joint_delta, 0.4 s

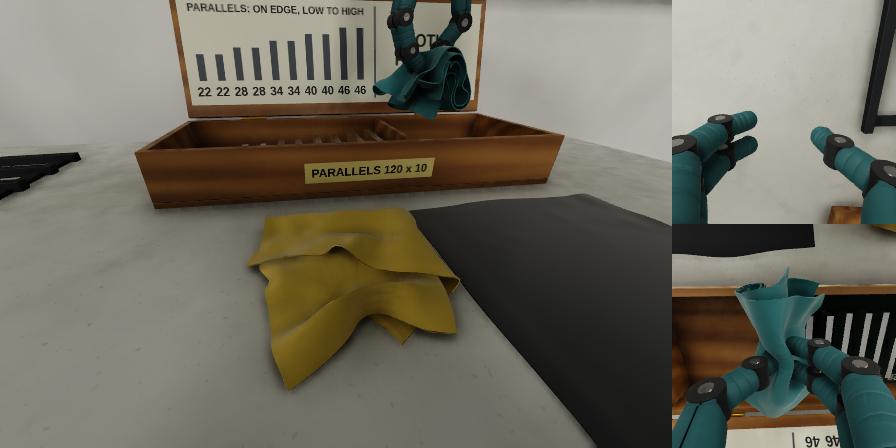R joints 117 59 -89 77 110 -87 -50, 577 -197 160, 0 4 -100, -2 100 4, 1, tips 0 -10 146, 12 9 147, -12 8 147. L joints 139 104 -120 114 -74 82 31, 405 404 146, 1 0 -100, 100 1 1, 44, tips 0 31 146, 12 -30 147, -12 -30 146. Torso joints 441. Base. Head -10 30. Camera 193 -16 154, 85 -15 -50, -18 -98 0

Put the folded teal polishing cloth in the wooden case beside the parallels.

R473502507403488482409499t500511495i500492497m500491497 L500500500500500500500499t500500500i500500500m500500500 B500500500
